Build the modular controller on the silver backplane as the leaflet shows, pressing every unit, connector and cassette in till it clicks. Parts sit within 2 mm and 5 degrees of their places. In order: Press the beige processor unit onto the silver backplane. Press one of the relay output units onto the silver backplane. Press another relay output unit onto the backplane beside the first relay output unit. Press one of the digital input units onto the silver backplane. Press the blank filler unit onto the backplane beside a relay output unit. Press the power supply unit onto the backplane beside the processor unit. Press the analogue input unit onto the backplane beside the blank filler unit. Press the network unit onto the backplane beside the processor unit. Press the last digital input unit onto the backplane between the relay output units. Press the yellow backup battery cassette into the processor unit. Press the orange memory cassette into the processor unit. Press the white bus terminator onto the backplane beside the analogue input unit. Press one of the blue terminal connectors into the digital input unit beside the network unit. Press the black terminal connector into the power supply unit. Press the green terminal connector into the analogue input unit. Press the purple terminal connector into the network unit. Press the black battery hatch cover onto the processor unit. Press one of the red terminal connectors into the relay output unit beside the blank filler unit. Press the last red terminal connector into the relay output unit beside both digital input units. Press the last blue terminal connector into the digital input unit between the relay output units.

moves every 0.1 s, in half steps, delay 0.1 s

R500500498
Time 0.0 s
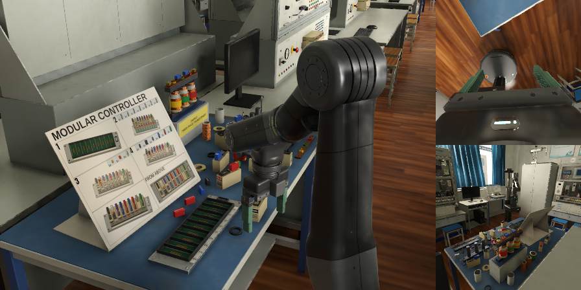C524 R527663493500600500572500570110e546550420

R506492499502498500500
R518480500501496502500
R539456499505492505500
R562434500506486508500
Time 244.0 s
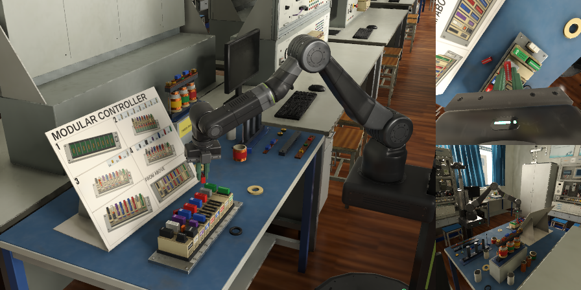C524 R486691598495599513593500537012e567586601

R542522452500410500500
R537524457498418500500
R528518470498440500500
R516510483500464500500
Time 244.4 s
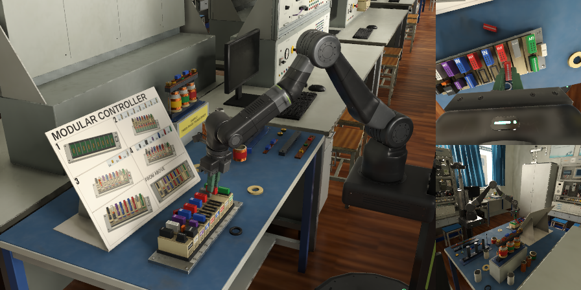C524 R493695589488599508558500581012e573581597

R508504492500480500500
R507502496500490500500
hold
hold
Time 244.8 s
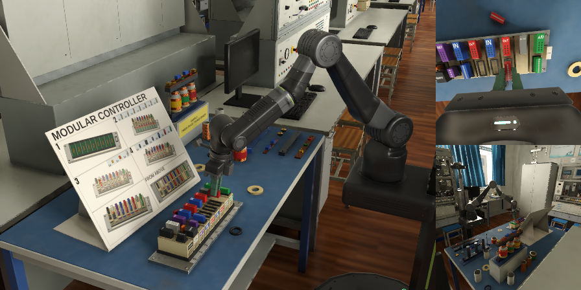C524 R495697586487599506542500591012e574581596

R502498500500500500500
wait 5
R501504502
R501512502
R504518501
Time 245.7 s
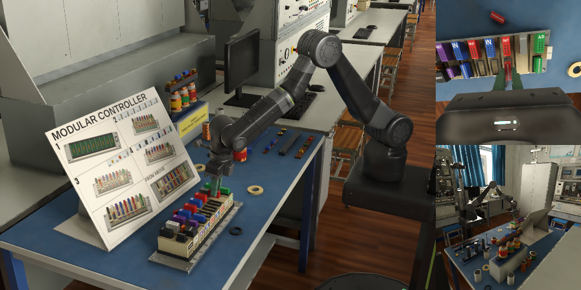C524 R495698586487599506542500591012e573581596

R504520501
R504518501
R502512500
R502508500
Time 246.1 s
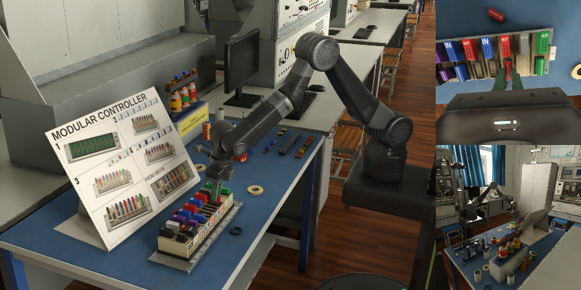C524 R496702586487599506542500591012e572583596

R502508500
R502512500
R501516502
R503518503
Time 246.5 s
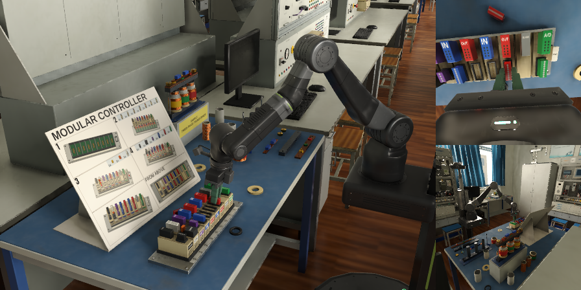C524 R496704586487599506542500591012e571584595

R503524503
R501526502
hold
hold
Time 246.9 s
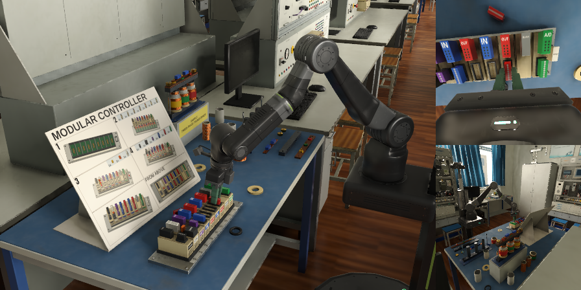C524 R496704586487599506542500591012e570584595

R501512502
R501502502500500498510
R501500502500500500508
hold
R503498503
